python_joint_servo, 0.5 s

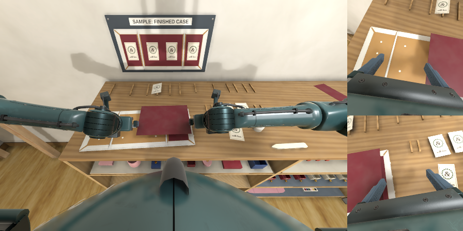R joints 77 41 -98 127 34 -86 87, 452 -131 71, 62 -6 -78, 4 -99 10, 108. L joints 95 51 -118 134 36 -80 97, 433 209 77, 61 14 -78, 7 -99 -12, 108. Torso joints 420. Base. Head 0 48. Camera 108 0 486, 67 0 -74, 0 -100 0
right.servo_j([1.339, 0.710, -1.702, 2.208, 0.585, -1.507, 1.512])
right.gripper.move(0.108)
left.servo_j([1.660, 0.884, -2.063, 2.334, 0.622, -1.393, 1.696])
left.gripper.move(0.108)
torso.move(0.420)
base.move(0.000, 0.000, 0.000)
head.move(0.001, 0.837)

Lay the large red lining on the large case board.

right.servo_j([1.338, 0.707, -1.699, 2.211, 0.586, -1.498, 1.515])
right.gripper.move(0.110)
left.servo_j([1.659, 0.886, -2.059, 2.339, 0.619, -1.380, 1.698])
left.gripper.move(0.110)
base.move(0.000, 0.014, 0.000)
head.move(-0.001, 0.837)
